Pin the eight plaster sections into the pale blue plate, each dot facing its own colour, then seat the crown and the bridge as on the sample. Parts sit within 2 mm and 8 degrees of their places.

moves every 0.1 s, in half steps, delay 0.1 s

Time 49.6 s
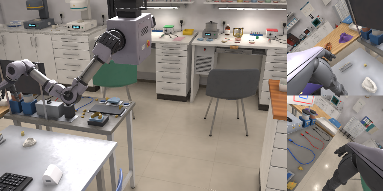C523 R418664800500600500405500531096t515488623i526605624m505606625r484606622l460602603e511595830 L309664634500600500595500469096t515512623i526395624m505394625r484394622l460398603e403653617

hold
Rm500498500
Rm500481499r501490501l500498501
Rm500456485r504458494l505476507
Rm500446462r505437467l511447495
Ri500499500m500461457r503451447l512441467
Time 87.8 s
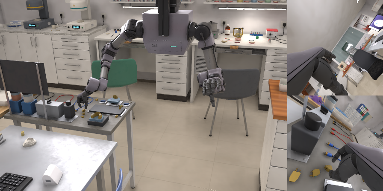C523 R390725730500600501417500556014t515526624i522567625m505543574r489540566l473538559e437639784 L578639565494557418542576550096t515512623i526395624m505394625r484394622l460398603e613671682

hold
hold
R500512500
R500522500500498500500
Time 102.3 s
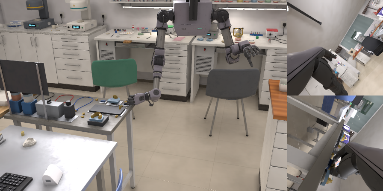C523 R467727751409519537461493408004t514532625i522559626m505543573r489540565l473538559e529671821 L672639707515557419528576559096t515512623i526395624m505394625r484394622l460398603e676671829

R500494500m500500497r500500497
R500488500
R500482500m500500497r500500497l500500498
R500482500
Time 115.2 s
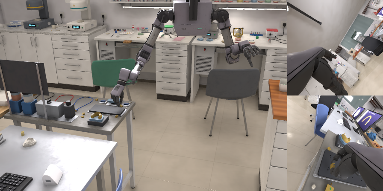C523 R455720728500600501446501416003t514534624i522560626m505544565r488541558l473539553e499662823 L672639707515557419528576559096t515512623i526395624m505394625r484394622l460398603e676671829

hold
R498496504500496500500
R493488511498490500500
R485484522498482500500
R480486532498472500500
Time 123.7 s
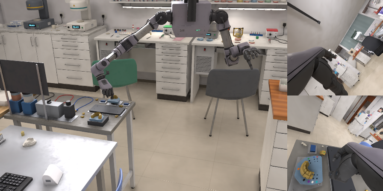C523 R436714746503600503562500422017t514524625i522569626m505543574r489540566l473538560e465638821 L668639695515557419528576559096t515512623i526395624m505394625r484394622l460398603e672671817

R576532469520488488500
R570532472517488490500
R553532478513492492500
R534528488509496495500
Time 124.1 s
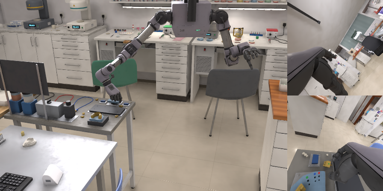C523 R451721741510598516569505427019t514523625i523570626m505543574r489540566l473538560e473645810 L668639695515557419528576559096t515512623i526395624m505394625r484394622l460398603e672671817

R517518494504498499500
hold
hold
hold
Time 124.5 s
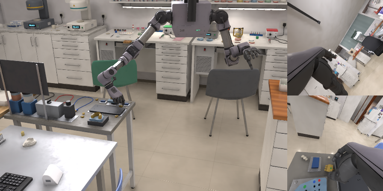C523 R455724740511598519570506428019t514523625i523570626m505543574r489540566l473538560e477647804 L668639695515557419528576559096t515512623i526395624m505394625r484394622l460398603e672671817

hold
hold
R498500502
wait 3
R502510502502502498500t501501500
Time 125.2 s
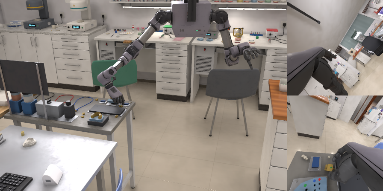C523 R454724740511598519570506428019t514523625i523570626m505543574r489540566l473538560e477647805 L668639695515557419528576559096t515512623i526395624m505394625r484394622l460398603e672671817

R503520506502504498500
R503522504
R502518502
R500514498
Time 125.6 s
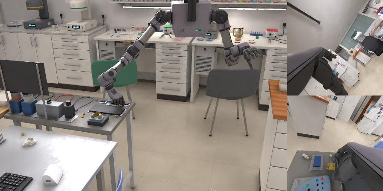C523 R455727741512597519568506427018t515524625i523570626m505543574r489540566l473538560e478648803 L668639695515557419528576559096t515512623i526395624m505394625r484394622l460398603e672671817

R502512498
R500508500
hold
hold
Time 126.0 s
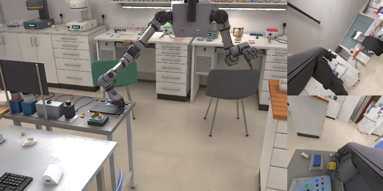C523 R455729741512597519568506427018t515524625i523570626m505543574r489540566l473538560e479647800 L668639695515557419528576559096t515512623i526395624m505394625r484394622l460398603e672671817

Rt500499500
Rt500504500i500497500
Rt500505500i500495500
Rt500505500
Rt500505500i500495500
Rt500505500i500495500
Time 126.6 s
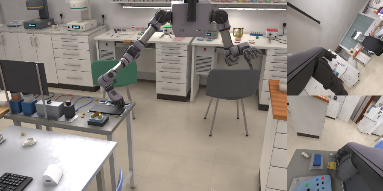C523 R455729741512597519568506427011t515528625i522566626m505543574r489540566l473538560e479647800 L668639695515557419528576559096t515512623i526395624m505394625r484394622l460398603e672671817

Rt500500499i500499500
Rt501504498i500496498m500500499r500500499l500500499
Rt501506498i500494498m500500497r500500497l500500497
R500496500
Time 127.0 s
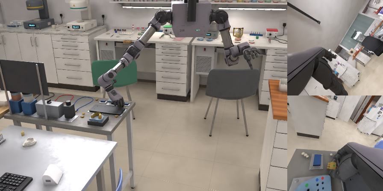C523 R455729741512597519568506427009t515529624i522564626m505543574r489540566l473538560e479647800 L668639695515557419528576559096t515512623i526395624m505394625r484394622l460398603e672671817

R500490500m500500497r500500497l500500498
R500484500m500500497r500500497l500500498
R500480500m500500497l500500498
R500484500
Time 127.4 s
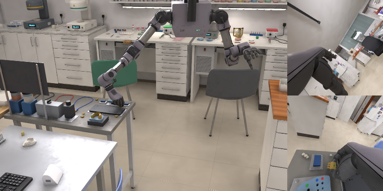C523 R455727741512597519568506427008t515530624i522563625m505543570r489540562l473538556e478648802 L668639695515557419528576559096t515512623i526395624m505394625r484394622l460398603e672671817

Rm500500498r500501498l500501498
hold
hold
R502494502500508500500
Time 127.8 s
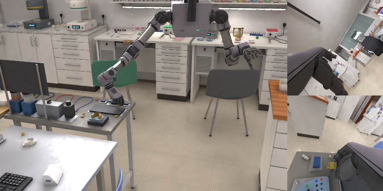C523 R455725741512597519568506427008t515530624i522563625m505543567r488541559l473539554e478648804 L668639695515557419528576559096t515512623i526395624m505394625r484394622l460398603e672671817

R503488504500514500500
R505490511500524498500
R507494511500532498500
R508498513500536498500
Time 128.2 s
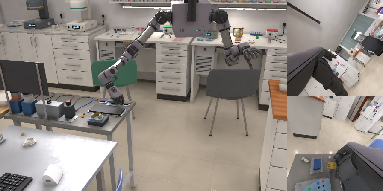C523 R455724742514597518561506421008t515530624i522563625m505543567r488541559l473539553e475648812 L668639695515557419528576559096t515512623i526395624m505394625r484394622l460398603e672671817

R509498511498538498500
R509498511498538498500
R508498513500538498500
R506498513500538498500
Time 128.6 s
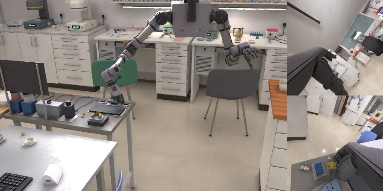C523 R457723744520597514539505408008t515530624i522563625m505543567r488541559l473539553e472648826 L668639695515557419528576559096t515512623i526395624m505394625r484394622l460398603e672670817

R507498511500538500500
R507500511500538500500
R509500511498538498500
R508500513498538498500
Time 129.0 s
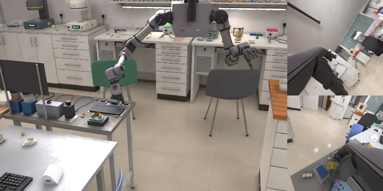C523 R459723746523597509513506401008t515530624i522563625m505543567r488541559l473539553e470646836 L668639695515557419528576559096t515512623i526395624m505394625r484394622l460398603e672670817

R509500511500538498500
R511500511500540498500
R510500513500540498500
R510502513500538500500
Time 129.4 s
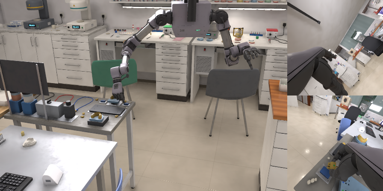C523 R460723748526597503489506401008t515530624i522563625m505543567r488541559l473539553e471645845 L668639695515557419528576559096t515512623i526395624m505394625r484394622l460398603e672671817

R511502511500536500500
R511502511498536498500
R509504511498532498500
R507508511500526500500
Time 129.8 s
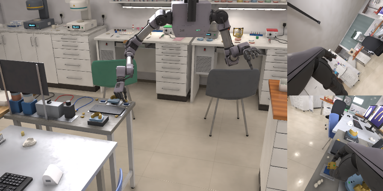C523 R463723750526596496463506407008t515530624i522563625m505543567r488541559l473539553e475647851 L668639695515557419528576559096t515512623i526395624m505394625r484394622l460398603e672671817

R507508505500518500500
R504512502
R502514502
R500510500
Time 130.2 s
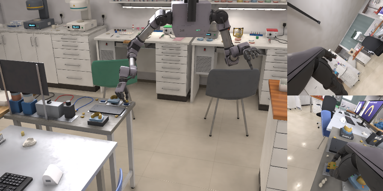C523 R464724752526596491448506415008t515530624i522563625m505543567r488541559l473539553e479651854 L668639695515557419528576559096t515512623i526395624m505394625r484394622l460398603e672671817

Rt501504500i500496499
Rt500501500i500499500
Rt500500499i500501500
Rt500499500
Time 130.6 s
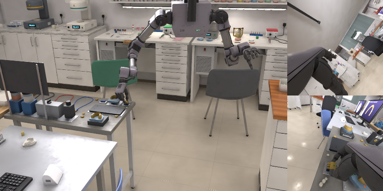C523 R464726752526596491448506415009t515530624i522564626m505543567r488541559l473539553e480652854 L668639695515557419528576559096t515512623i526395624m505394625r484394622l460398603e672671817

Rt500499500i500501500
Rt500499500i500501500
Rt500497500i500503500
Rt500496500i500503500
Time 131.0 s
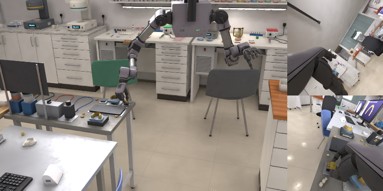C523 R464726752526596491448506415011t515528624i522565626m505543567r488541559l473539553e480651854 L668639695515557419528576559096t515512623i526395624m505394625r484394622l460398603e672671817

Ri500503500m500500503r500499503l500499503
Rt500498500m500500505r500499505l500499504
Rm500500505r500500505l500499504
Rt500499500m500500504r500500504l500500503
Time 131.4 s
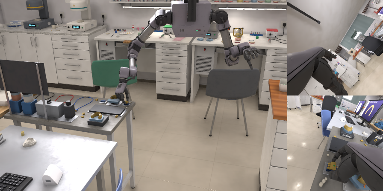C523 R464726752526596491448506415016t515525624i522569626m505543570r489540562l473538556e480651854 L668639695515557419528576559096t515512623i526395624m505394625r484394622l460398603e672671817

hold
hold
R502500500503500508500l500500501
R502500500506500517500
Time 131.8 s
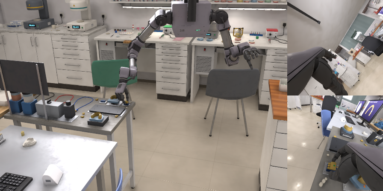C523 R464726752526596491448506415017t515524624i522569626m505543574r489540566l473538559e480651854 L668639695515557419528576559096t515512623i526395624m505394625r484394622l460398603e672671817

R506500499509500525500
R506498497512500532500
R508498497512500536500
R508500497511500538500
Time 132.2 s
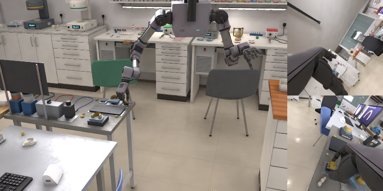C523 R464726752510599497448502415017t515524624i522569626m505543574r489540566l473538560e486657853 L668639695515557419528576559096t515512623i526395624m505394625r484394622l460398603e672671817

R506502499513500538500
R506502497514500536500
R506502497514500536500
R508502497513498538500
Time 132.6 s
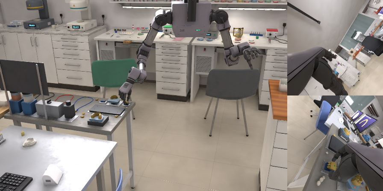C523 R464726752484599505448496415017t515524624i522569626m505543574r489540566l473538560e498665850 L668639695515557419528576559096t515512623i526395624m505394625r484394622l460398603e672671817

R508502497513498538500
R506502499512500536500
R506502499512500536500
R506504499513500538500
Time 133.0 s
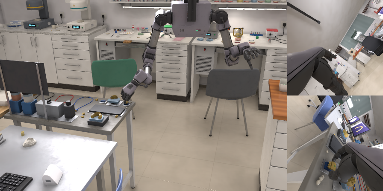C523 R465725752459590514450491414017t515524624i522569626m505543574r489540566l473538560e511670845 L668639695515557419528576559096t515512623i526395624m505394625r484394622l460398603e672671817

R506504497513498538500
R506506497511498538500
R504506499512500536500
R504506499512500536500
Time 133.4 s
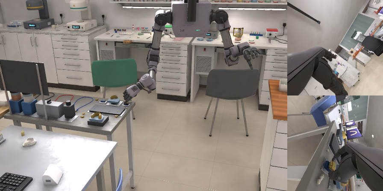C523 R465726751437575521454486412017t515524624i522569626m505543574r489540566l473538560e520673840 L668639695515557419528576559096t515512623i526395624m505394625r484394622l460398603e672671817

R504504499514500536500
R504506499514498536500
R504506499512498536500
R504506499510498533500
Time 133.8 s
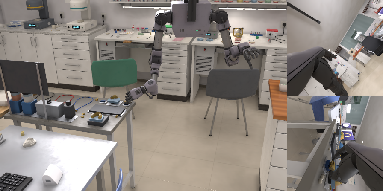C523 R466726751420554527458483411017t515524624i522569626m505543574r489540566l473538560e524674835 L668639695515557419528576559096t515512623i526395624m505394625r484394622l460398603e672671817

R504506499509500527500
R500504498507500521500
hold
R500500500501500504500
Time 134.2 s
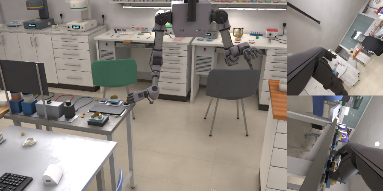C523 R466726751411535530462480410017t515524624i522569626m505543574r489540566l473538560e525674830 L668639695515557419528576559096t515512623i526395624m505394625r484394622l460398603e672671817

hold
Rt501503500i500496500
Rt500504500i499495500
Rt500504500i499495500
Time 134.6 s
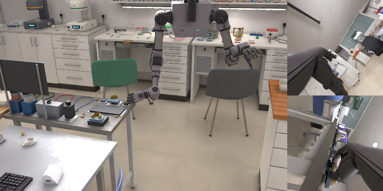C523 R466726751410533530463480409016t515524624i522568626m505543574r489540566l473538560e525674829 L668639695515557419528576559096t515512623i526395624m505394625r484394622l460398603e672671817

Rt500504500i500495500
Rt500504500i499495500
Rt500501500i499494500
Rt501503499i500496498l500500499
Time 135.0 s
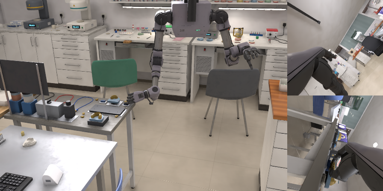C523 R466726751410533530463480409009t515529624i522563626m505543574r489540566l473538560e525674829 L668639695515557419528576559096t515512623i526395624m505394625r484394622l460398603e672671817

Rt501504499i500496498m500500497r500500498l500500498
R500496502t501508498i500495498r500500497l500500497
R500490502t500507499m500500497r500500497
R500484500m500500497r500500497l500500498
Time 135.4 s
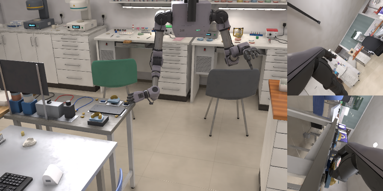C523 R466726751410533530463480409008t515529624i522561625m505543571r489540564l473538558e525674829 L668639695515557419528576559096t515512623i526395624m505394625r484394622l460398603e672671817

R500482500
R498484498
R498492500t502506499i500493499r500501499l500501499
Ri499493498m500501499
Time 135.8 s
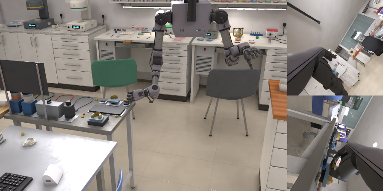C523 R466723751410533530463480409008t514530624i522562626m505543569r489540561l473538556e525675831 L668639695515557419528576559096t515512623i526395624m505394625r484394622l460398603e672671817

Rr500501499
Rl500500499
R500496498498502500500m500500499
R499490494492506497500
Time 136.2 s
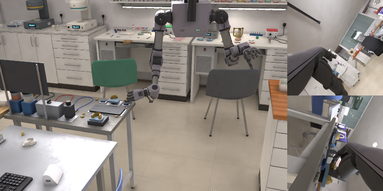C523 R466723751410533530463480409008t515529625i522561626m505544568r488541560l473539555e525674831 L668639695515557419528576559096t515512623i526395624m505394625r484394622l460398603e672671817

R495486489485510492500r500500499
R492486485477516489500t501507498
R490490483473520487500
R490492483471522486500
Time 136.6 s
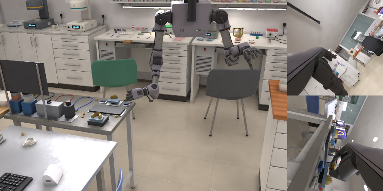C523 R465721750414540532456473414008t515529625i522561626m505544567r488541559l473539554e525674829 L668639695515557419528576559096t515512623i526395624m505394625r484394622l460398603e672671817

R492492483469522486500
R492494485469522486500
R492494485469522486500
R490494487469522486500
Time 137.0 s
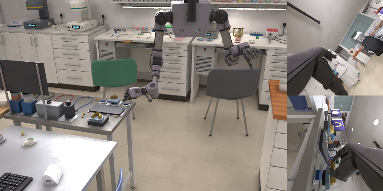C523 R464720746424555535440462429008t514530624i522561626m505544567r488541559l473539554e525674823 L668639695515557419528576559096t515512623i526395624m505394625r484394622l460398603e672671817

R490494485469522486500
R492494487472522484500
R492494487472522484500
R491496489471522486500
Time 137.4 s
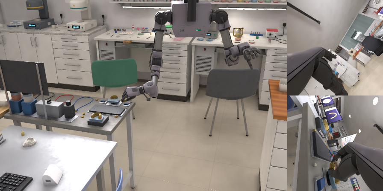C523 R462719743436570532426456449008t514529624i522561626m505544567r488541559l473539554e524673818 L668639695515557419528576559096t515512623i526395624m505394625r484394622l460398603e672671817

R491496489469522486500
R493496489469524486500
R491496489471522486500
R492496487469522486500
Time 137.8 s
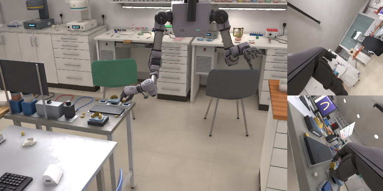C523 R461719741447581526416455468008t514530624i522561626m505544567r488541559l473539554e522672814 L668639695515557419528576559096t515512623i526395624m505394625r484394622l460398603e672671817

R491496489470522484500
R493498491472522484500
R491496489471522486500
R491496489469522486500
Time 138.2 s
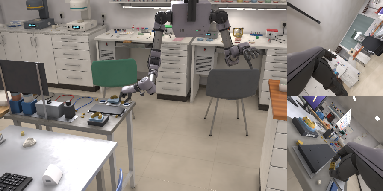C523 R460719738461591514408461494008t514530624i522561626m505544567r488541559l473539554e520672812 L668639695515557419528576559096t515512623i526395624m505394625r484394622l460398603e672671817

R491498489469522486500
R491500491469522486500
R493498489471522486500
R493498489472522484500
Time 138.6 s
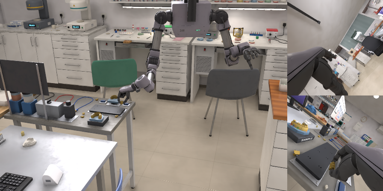C523 R458719736470595500406470514008t514530624i522561626m505544567r488541559l473539554e517671811 L668639695515557419528576559096t515512623i526395624m505394625r484394622l460398603e672671817

R491500489472522484500
R491500489469522486500
R494502487469522486500
R494504487471520486500
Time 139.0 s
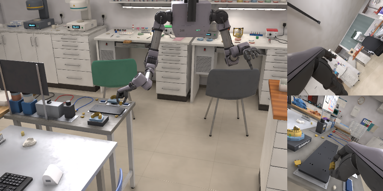C523 R457719732480596482407487536008t514530624i522561626m505544567r488541559l473539554e514670810 L668639695515557419528576559096t515512623i526395624m505394625r484394622l460398603e672671817

R491506489473518487500
R493508491479514489500
R497514496487510494500t502507499i499493498m500500499
R498520498
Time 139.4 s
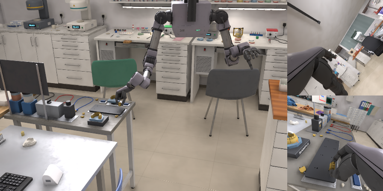C523 R456720729485593466413504548008t514530624i522561626m505544567r488541559l473539554e511669811 L668639695515557419528576559096t515512623i526395624m505394625r484394622l460398603e672671817

R500520498
hold
hold
R500500500500500498500
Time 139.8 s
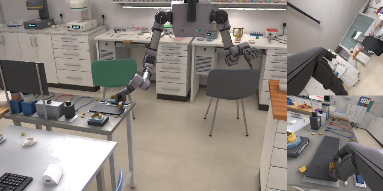C523 R456723729485592464414505550008t515530625i522561626m505544566r488541559l473539554e512669810 L668639695515557419528576559096t515512623i526395624m505394625r484394622l460398603e672671817

hold
R500498500500500500500
R500500500502498498500
R500502500505496495500
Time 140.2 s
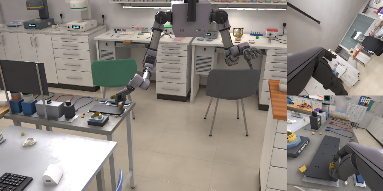C523 R456723729486592464414506550008t515530625i522561626m505544566r488541559l473539554e511669810 L668639695515557419528576559096t515512623i526395624m505394625r484394622l460398603e672671817

R498504500505496493500
R498506500
hold
R502504500
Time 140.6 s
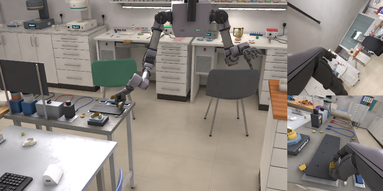C523 R456724729490594466413508548008t515530625i522561626m505544566r488541559l473539554e510669810 L668639695515557419528576559096t515512623i526395624m505394625r484394622l460398603e672671817

hold
hold
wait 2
R500502502
hold
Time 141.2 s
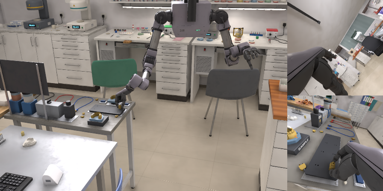C523 R456724729490594466413508548008t515529625i522561626m505544566r488541559l473539554e511669809 L668639695515557419528576559096t515512623i526395624m505394625r484394622l460398603e672671817

hold
hold
R498502500
R498506500
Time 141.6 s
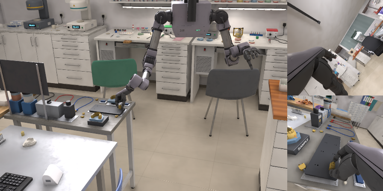C523 R456725729490594466413508548008t515529625i522561626m505544566r488541559l473539554e511669810 L668639695515557419528576559096t515512623i526395624m505394625r484394622l460398603e672671817

R500508500
R500508500
hold
hold
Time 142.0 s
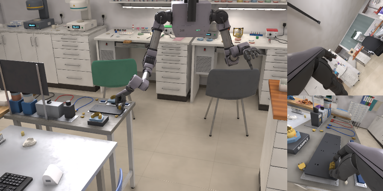C523 R456726729490594466413508548008t515529625i522561626m505544566r488541559l473539554e511669809 L668639695515557419528576559096t515512623i526395624m505394625r484394622l460398603e672671817

hold
Rt501504499i500497499
Rt499500500i500500501
Rt500499500i500501500
hold
Rt500499500i500502500
Rt500499500i500502500
